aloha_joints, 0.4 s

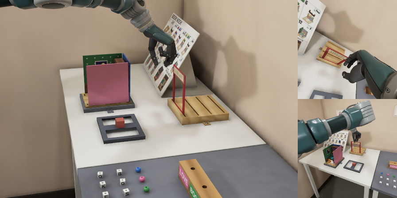R joints 104 27 -116 79 72 -53 66, 704 -69 1024, -1 0 -100, 100 -4 -1, 18, tips 15 30 124, 24 63 125, 6 63 125, -10 40 66, -21 39 59. Torso joints 741. Base. Camera 487 -1379 1462, 12 91 -40, 99 -13 1
[1.814, 0.466, -2.019, 1.382, 1.257, -0.929, 1.149, 0.19, 0.015, 0.030, 0.124, 0.024, 0.063, 0.125, 0.006, 0.063, 0.125, -0.010, 0.040, 0.066, -0.021, 0.039, 0.059, 0.741, 0.000, 0.000, 0.000]

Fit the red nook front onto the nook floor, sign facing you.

[1.675, 0.268, -1.917, 0.934, 1.438, -0.830, 0.701, 0.19, 0.015, 0.031, 0.124, 0.024, 0.062, 0.125, 0.006, 0.063, 0.125, -0.010, 0.040, 0.066, -0.021, 0.039, 0.059, 0.741, 0.000, 0.000, 0.000]
